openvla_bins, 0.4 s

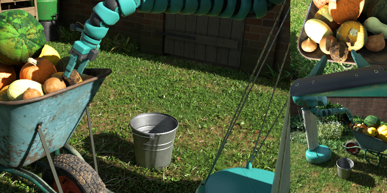R -254 -88 1224, -49 79 38, 35 -22 91, 77. Camera 1132, 1 -93 -37

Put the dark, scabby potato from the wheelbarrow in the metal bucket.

120 141 135 128 128 128 178
